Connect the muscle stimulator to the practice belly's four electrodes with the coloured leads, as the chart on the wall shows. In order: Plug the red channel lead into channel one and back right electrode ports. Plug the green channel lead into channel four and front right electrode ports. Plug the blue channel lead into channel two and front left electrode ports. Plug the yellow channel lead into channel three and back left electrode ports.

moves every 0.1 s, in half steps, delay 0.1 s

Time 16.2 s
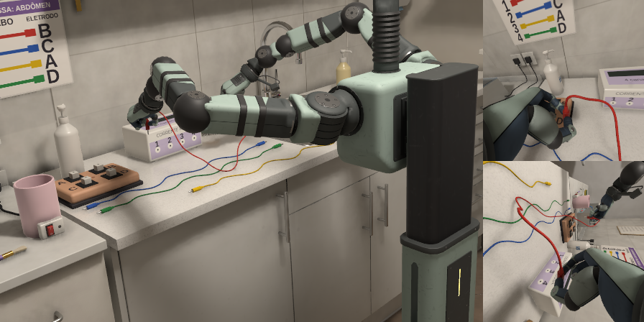C519 R478609716463581545423500436002t515528590i516547592m505538552r491536547e583545696 L422604660513581557598499479002t515472590i515452592m505462553r492463546e472573566

B538549510
B534545509
B530540507
B525533506
B521527505
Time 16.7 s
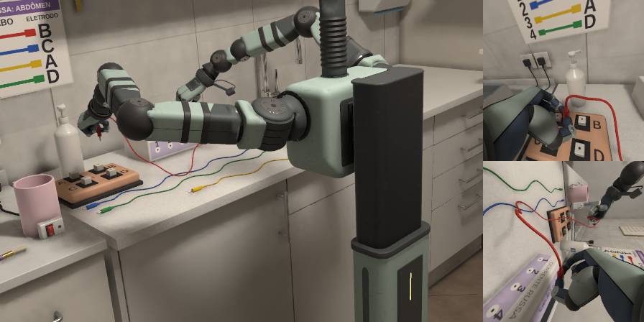C519 R444609711461581543425500433002t514528590i517547592m505538552r491536547e550545694 L391604653511581558598499482002t515472590i515452592m505462553r492463546e442573560

B516521505
B510513503
hold
hold
Rt502509496
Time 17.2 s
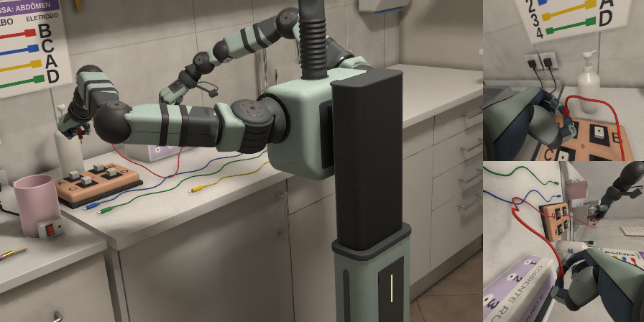C519 R434609709461581543426500433002t514528590i517547592m505538552r491536547e537545693 L381604650510581558599499484002t515472590i515452592m505462553r492463546e431573558

hold
hold
hold
hold
hold
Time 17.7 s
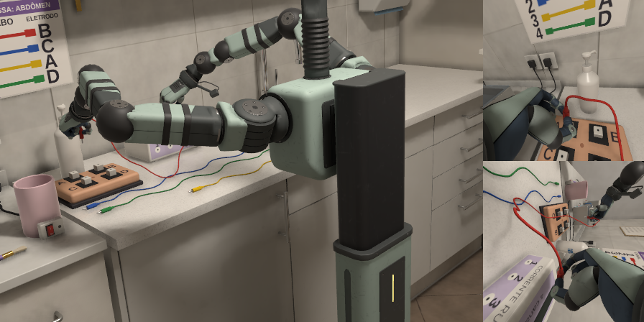C519 R434609709461581543426500433002t515528590i517547592m505538552r491536547e536545693 L381604651510581558599499484002t515472590i515452592m505462553r492463546e431573558

hold
R504512485502500504500 L507504509502500500500
R500528470507500505500 L506514519506500499500
R498546450511498509500 L510524531510500501500
R495558442514498512500 L513528541514500500500
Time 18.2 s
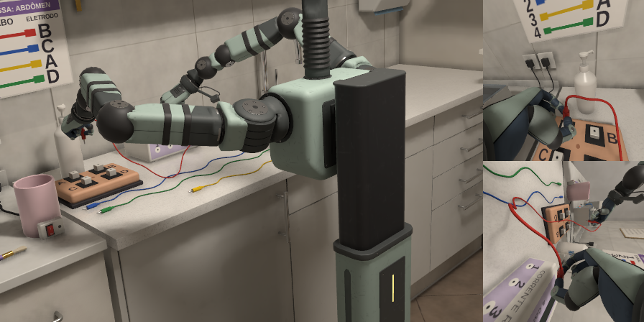C519 R434613705459579545426500433002t515528590i517547592m505538552r491536547e536545693 L382606653510579560599500484002t515472590i515452592m505462553r492463546e431574558

R492568453514498512500 L516532548516500500500
R489570475511500511500 L514536553516498500500
R488566497507500507500 L514542549514498502500
R487560512505498505500 L513544539512500501500
R490552515 L509544521508500501500
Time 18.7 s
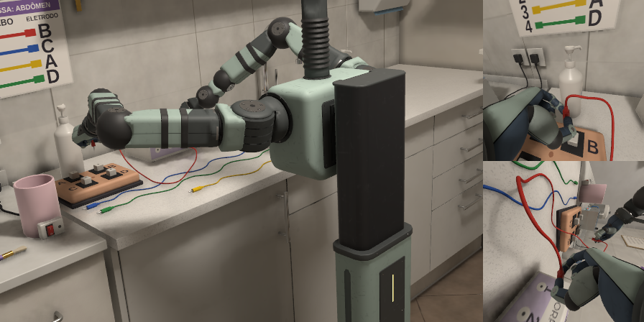C519 R431630698452571552427500432002t515528590i517547591m505538552r491536547e529551690 L384615666509571570599502484002t515472590i515452592m505462553r492463546e429578562

R493544509502500502500 L505540505
R495532509 L504530498
R493518509t503509497 L504518500
R495506509 L504508502
hold
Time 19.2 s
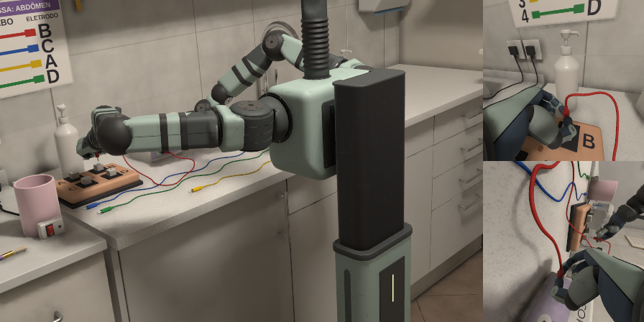C519 R428639701451569553427500432002t515528590i517547591m505538552r491536547e525560692 L385624668509569572599503484002t515472590i515452592m505462553r492463546e429582563

L502498500
hold
hold
R504498500
L506496499
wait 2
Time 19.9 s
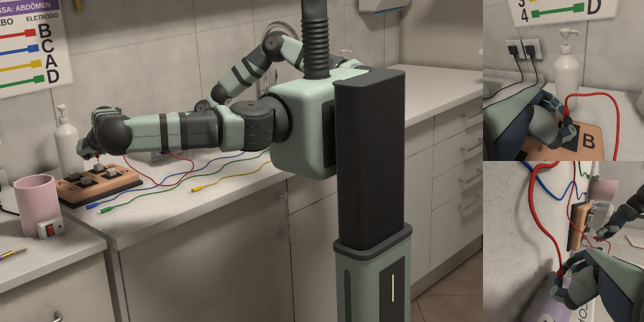C519 R428639701451569553427500432002t516528591i517547591m505538552r491536547e524560692 L385624668509569571599503484002t515472590i515452592m505462553r492463546e429582563

hold
R502498500500498500500
R500496502498494500500 L502502498
R498496504498494498500 L502506498
R498496504500494498500 L502506498500500498500
R498498502500496500500 L502504500
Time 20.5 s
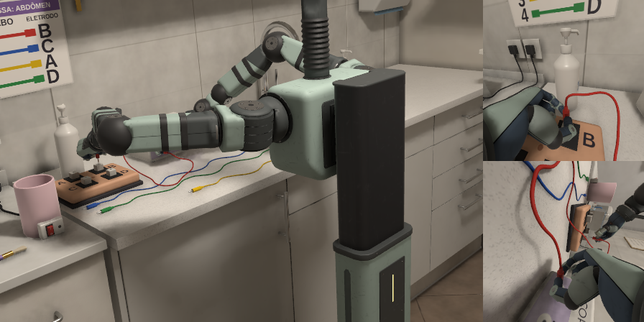C519 R427639702450570551429500430002t516528591i517547591m505538552r491536547e525561692 L385625668509569571599503484002t515472590i515452592m505462553r492463546e429582563

R498498504 L502504500
R499498506 L502506500
R499496506t501511495i501489494 L502506500
R497498508t501513493i501488492 L502506500
R497500506t501512494i502489493 L504508502
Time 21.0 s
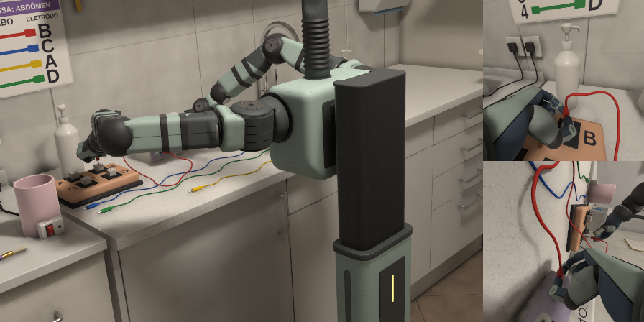C519 R426638702449570550430500428002t517528591i516547591m505538552r491536547e524562693 L385626668510569572599502485002t515472590i515452592m505462553r492463546e429583563

R497498506t500511494i502490494 L504508500t500489494i502511493
Rt500513493i502488493 L504508500t501486493i503513492r500500501
Rt500515492i503486491 Lt501485491i503514490
Rt500517491i502484489 Lt501483490i502516489
Rt501519489i503483487 Lt501481488i504518487
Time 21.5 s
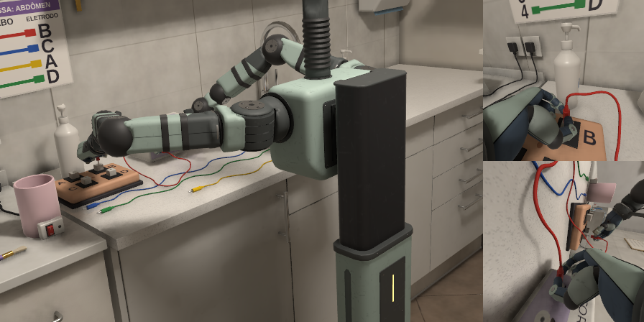C519 R426638703449570550430500428002t517528590i517547591m505538552r491536547e524563693 L385626668509569572599502485002t516472590i515452591m505462553r492463547e429583563

Rt501520488i504481486 Lt501480488
hold
Rt501521487
L502510502
L502512502
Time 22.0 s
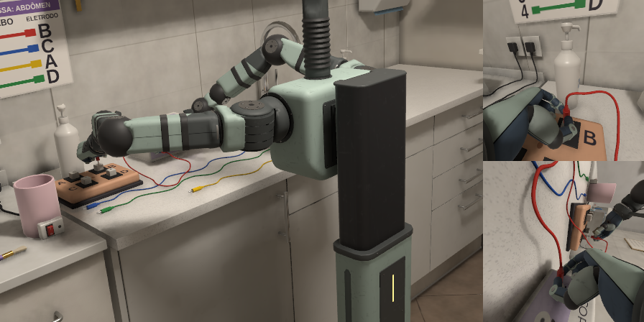C519 R426639703449570549430500428002t517528591i516547591m505538552r491536547e524563693 L385626668510569572599502485002t516472590i516452591m505462553r492463547e429583563

L504516500
hold
hold
L502516498
hold
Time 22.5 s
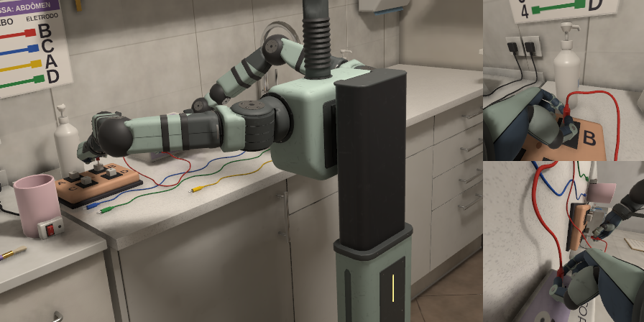C519 R426639703449570549430500428002t517528591i515547591m505538552r491536547e524563693 L385627668509569572599503485002t517472590i516452591m505462553r492463547e428583563

hold
hold
hold
hold
R497498508 L504516498498500502500
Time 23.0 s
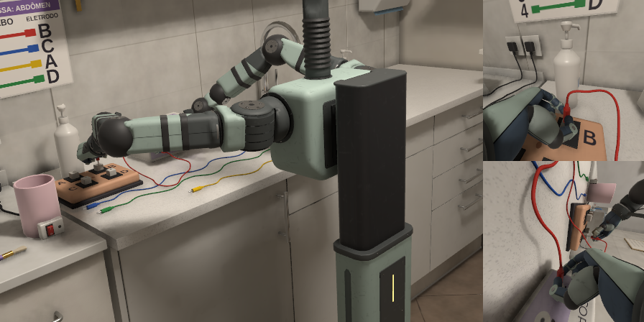C519 R426639703449570549430500428002t517528591i515547591m505538552r491536547e524563693 L385627668510569572599503484002t517472590i516452591m505462553r492463547e428583563

R494498513 L506522497498498504500
R492500515495500505500 L505528495497492504500
R492498517491500511500 L505530495497486504500
R490498519488500516500 L506530497496482502500
R491500521490502513500 L504528500498484500500
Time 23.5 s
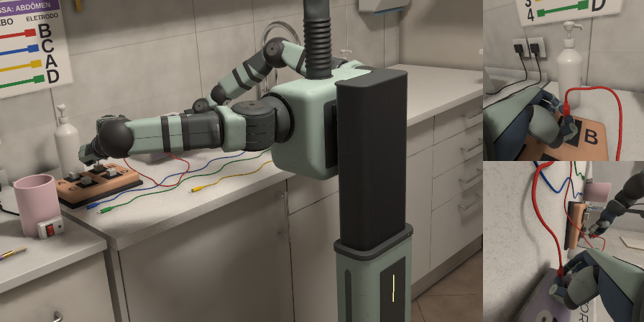C519 R425638704446570546431494428002t518528591i515547591m505538552r491536547e524566694 L385629667501568573599507492002t518471590i516452591m505462553r492463547e428584563

R488500520502502500500t499520487 L502526500498504498500
R488498518518502484500e483496480 L500524500496526498500t499480487
R489500511525500475500e478488464 L500520500496536498500t499482489i504518487
R491500511523500477500 L500520498498532498500
R494498513505502493500 L502520500498508498500
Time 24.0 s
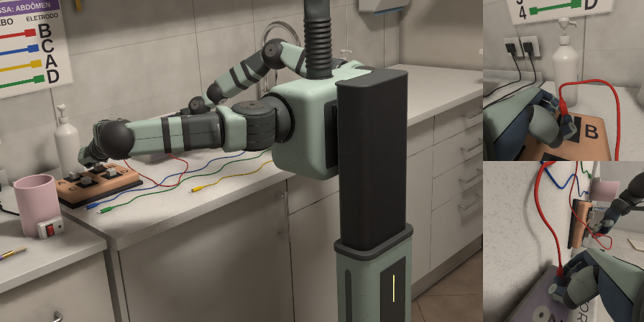C519 R424639705452571552431506428002t519528590i516547591m505538552r491536547e523566692 L385630667510569572598507479000t517470589i516453590m505462553r492463547e429585563

R494498513489502511500 L504520500498484498500
R497498512488502516500 L504514503496482498500e500510504
R499498510 L504512503e498508504
R499498508 L502512500
L502512498498500500500
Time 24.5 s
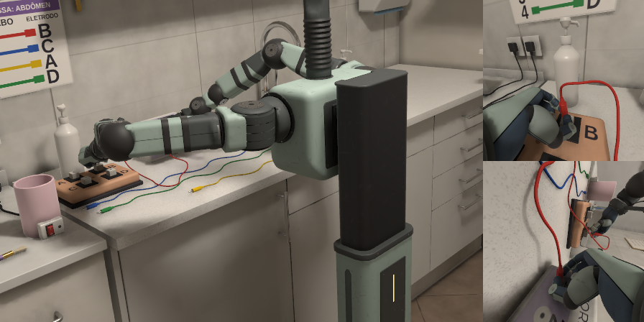C519 R424638705449571549431500428002t518528590i516547591m505538552r491536547e523566693 L385630667507569572599506484000t517470589i516453590m505462553r492463547e429586563

hold
hold
hold
L502514500
L502516500
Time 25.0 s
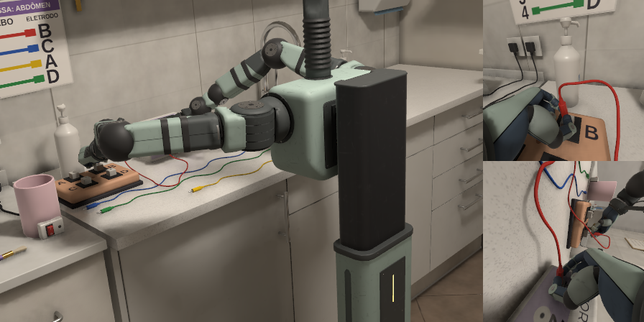C519 R424638705449571549431500428002t518528590i516547591m505538552r491536547e523566693 L385630667507569572599507485000t517470589i516453590m505462553r492463547e429586562

L502518500
L502520500t499483490
hold
hold
L502516500t499491496i502510495
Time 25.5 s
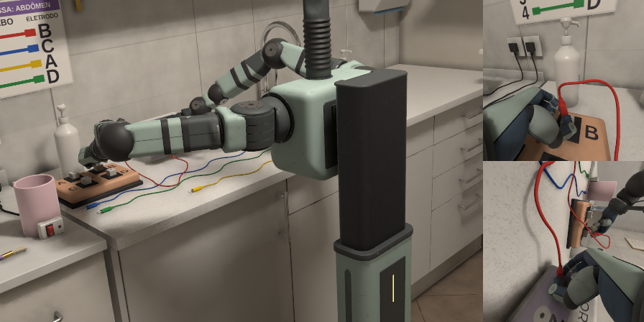C519 R424638705449571549431500428002t518528591i516547592m505538552r491536547e523566693 L385630667506568573599507485000t517470588i516453590m505462553r492463547e429586562

L502512500t500500501i500501500
Lt500501500i500500501
Li500499500
Lt500500499
L502496500t499503501i499496500m500501502r500501502
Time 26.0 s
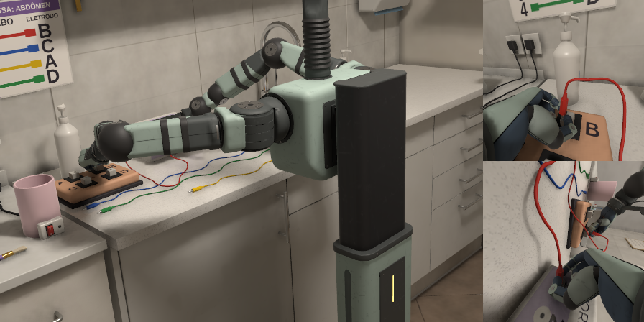C519 R424638705449571549431500428002t518528590i516547591m505538552r491536547e523566693 L385632667507569572599506484001t517471589i516452591m505462553r492463547e429586563

L502492496t499507502i499492501m500501504r500501504
L501488492t498507503m500500505r500502505
Lt498504501m500500505r500502505
L502496498m500500505r500501504
Li500499500m500501504
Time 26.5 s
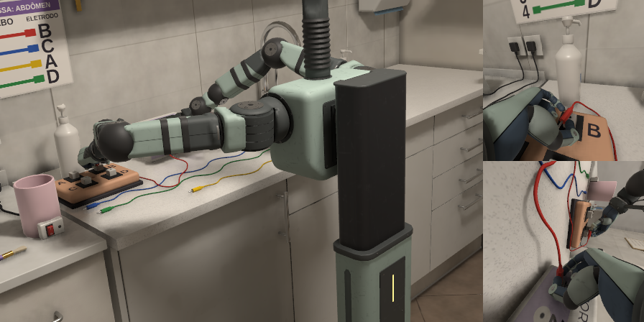C519 R424638705449571549431500428002t518528590i516547591m505538552r491536547e523566693 L385630666507569572599506484012t515478591i515444592m505463558r492466553e429585561

Lm500501503r500500502
hold
Lm500500501
hold
L500502502
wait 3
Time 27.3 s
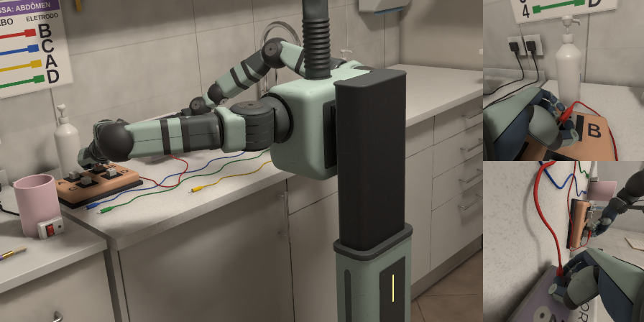C519 R424638705449571549431500428002t518528590i516547591m505538552r491536547e523566693 L385631666507569572599506484011t514478590i515443592m505464562r492466555e429585562

R501498506
R502498502
R506498499
R508498497
Rt499519488i504483487
Rt499514492i503486491
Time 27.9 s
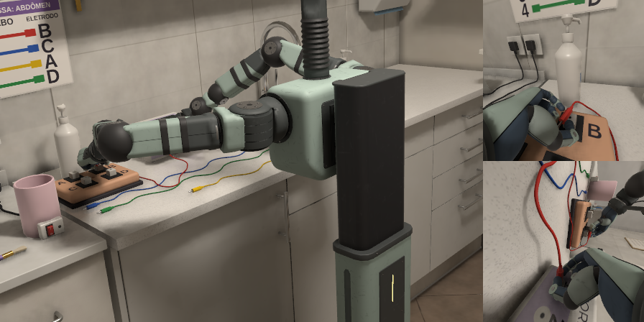C519 R424638705449570550430500428002t518528591i515547592m505538552r491536547e524565693 L384631666507569572599506484011t514478590i515443592m505464562r492466555e429585561

R502498502t499511494i503490493m500500499
R500498504i503489492
R497498506t499514492i503487491m500499500
R495498509t500516491i504485490
Rt500518490i504484489
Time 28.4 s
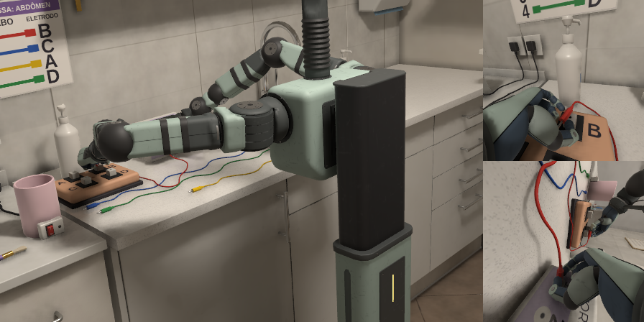C519 R424639705449571549431500428002t518528590i515547591m506538552r491536547e523565693 L385631666507569572599506484011t514478590i515443592m505464562r492466555e429585561

Rt500520488i504482487
Rt500520487i504481486
R497498508
Rt500516491i503485490
R499498506t500506497i501494497
R502498504t500499500i499500500
Ri500501500
hold
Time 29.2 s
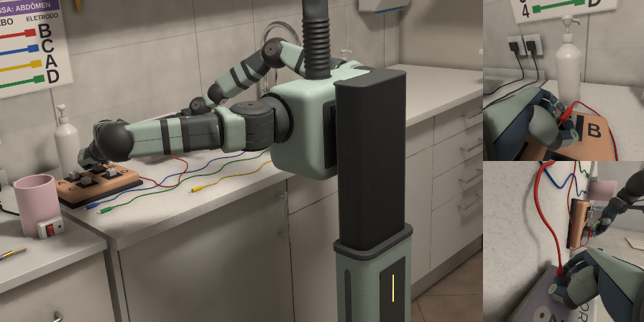C519 R424638705449570549430500428002t519527590i516547591m506537552r491536547e523565693 L385631666507569572599506484011t514478590i515443592m505464562r492466555e429585561

Rt500499500i500501500
R504494500t499496500i499503500 L504494500
R506478497t498492500i499509499m500499503r500499502 L504484500
R507456495t497494501i499509500m500499505r500498505 L504472500498500500500
R511430491498504500500t497498500i499506500m500500506r500498506 L504460500492498501500
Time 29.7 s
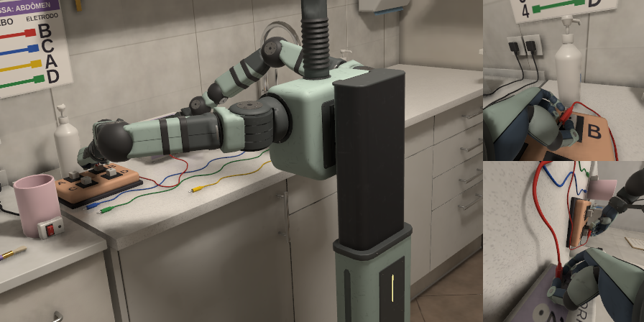C519 R424637706449570550430500428009t518523590i515552591m506537553r491536547e524564693 L384630666507569572599506484011t514478590i515443592m505464562r492466555e429585561

R517410488498508500500t498501500i500501500m500500505r500498505 L504454502486498500500
R531400492498516500500m500500505r500499504 L502458502480496498500
R549402502496522500500t499501500e547422488 L502466502474494499500
R575426521496528498500r500500502e560430499 L502474502472494499500
R593454539494530499500m500500501 L502480504470496500500
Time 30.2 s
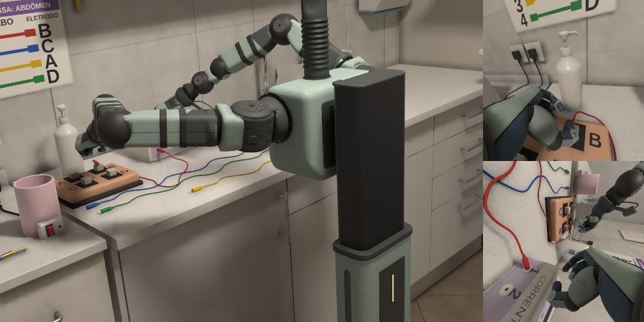C519 R430616704454571554423499436013t515521590i515557591m506536561r491533554e532546690 L384621666506578562599503487011t514478590i515443592m505464562r492466555e428578567

R603472548494532499500 L502486504470496500500
R605476550496532498500 L502486502470494500500
R603476548496530498500 L502488498472494499500
R603474548496530498500 L500488498472494499500
R605474550494532499500 L500490500472494499500
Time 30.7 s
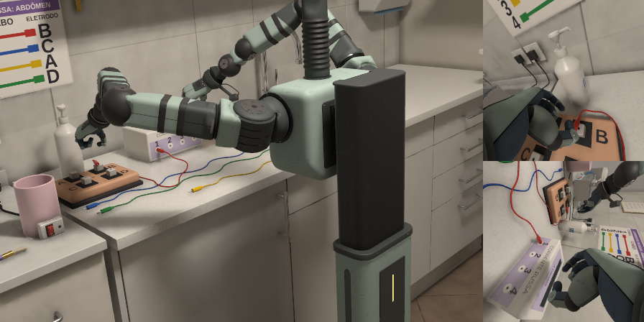C519 R455607716471574561409497459012t514522591i515557591m505536562r491533555e551532691 L384618666504592540600499491011t514478590i515443592m505464562r492466555e429569581

R605476552494532499500 L502492502472494499500
R605476552496532497500e569480502 L502492502472494499500e525470574
R605476550496532497500e568484500 L502490502470494500500e532468577
R605476550494532499500e566486494 L502490500470494500500e536472580
R605476552494532499500e563490490 L502492500472496499500e540482582
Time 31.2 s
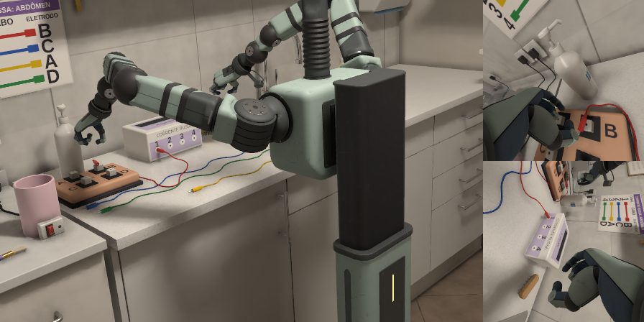C519 R482601730489577563401498486012t514522591i515557591m505536562r491533555e570526691 L384616665504599516600496497011t514478590i515443592m505464562r492466555e434562598

R601474550496530498500e561494491 L500494500472496499500e545490585
R601474550496530498500 L500494498472494501500
R599476548496530498500 L500494498476494501500
R592480545496528497500 L500496498478496499500e552528582
R573482533496522498500 L500498496484496500500
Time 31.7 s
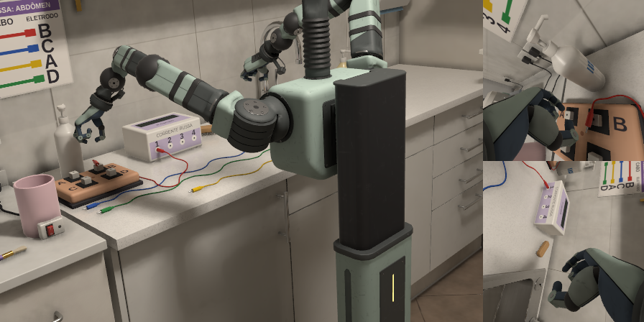C519 R508595744507580560401498514012t514522591i515557591m505536562r491533555e588524688 L384615665504600492600496502011t514478590i515443592m505464562r492466555e445560618

R549486522498516498500e532514512 L502494500490498501500
R528492511e521516520
R508496501500504500500 L503500496498500500500
hold
hold
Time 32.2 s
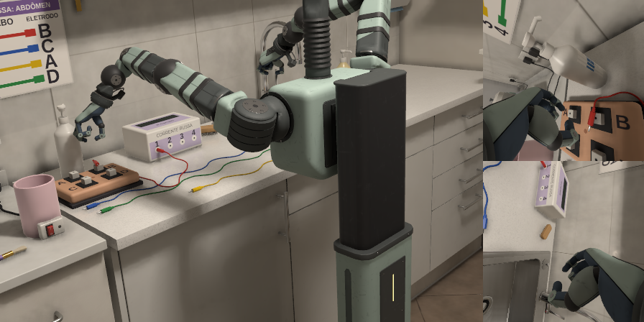C519 R520592750515581556403499526012t514522591i515557591m505536562r491533555e596526689 L384614665505598483600496504011t514478590i515443592m505464562r492466555e452565629

R500498496
hold
hold
R498498496
hold
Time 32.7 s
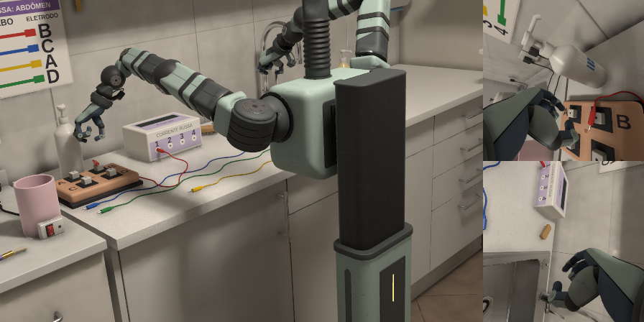C519 R520592749515581557404499526012t514522591i515557591m505536562r491533555e595526688 L384614665505598483600496504011t514478590i515443592m505464562r492466555e452565629

hold
hold
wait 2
L501500492 B500500499
L501500488 B500500498
L498500482500498500500 B500500495
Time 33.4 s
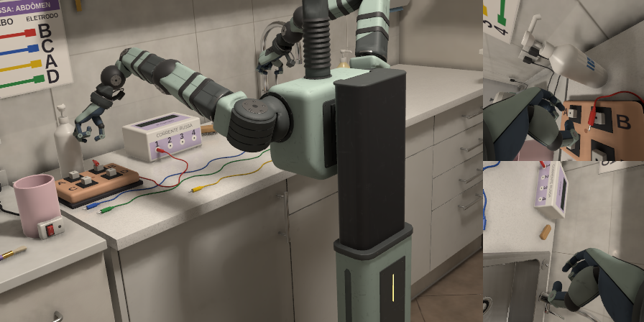C519 R519592749515581557404499526012t514522591i515557591m505536562r491533555e595525688 L383614665505598483600496504011t514478590i515443592m505464562r492466555e451565629

L497500478500496500500 B500500493
L495500474 B500500491
L494498470500496500500 B500499489
L492498465500494500500 B500499487
L489500461500494500500 B499499486
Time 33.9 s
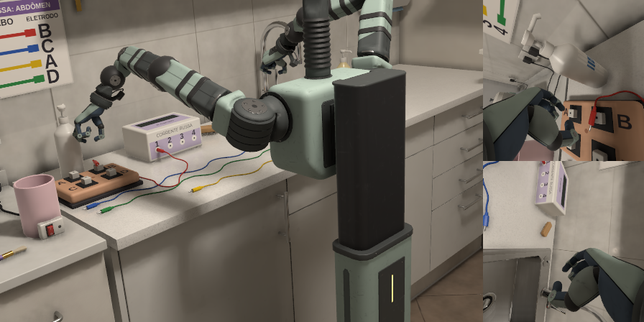C519 R523592750516581556404499529012t514522591i515557591m505536562r491533555e597525687 L383614665505598483600496504011t514478590i515443592m505464562r492466555e449562627

L489500457500494500500 B499500484
L486498451500494500500 B500500483
L486498449500492500500 B500500481
L482500448500492500500 B500499480
L483502446500492500500 B500499478
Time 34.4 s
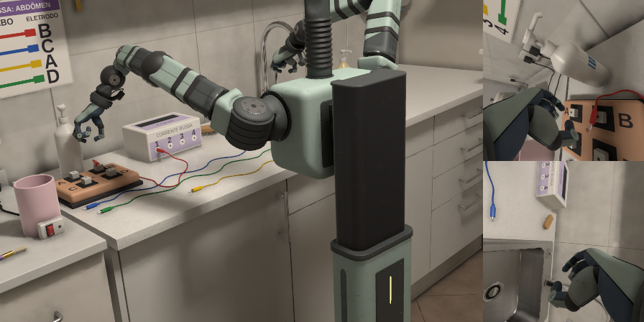C519 R532592751520581555406499534012t514522591i515557591m505536562r491533555e603525684 L383614664505598483600496504011t514478590i515443592m505464562r492466555e445558623

L483498442500490500500 B500499477
L483498442500490500500 B499499476
L480498438500490500500 B499499476
L480500436500490500500 B499499475
L478500438500490500500 B500499475
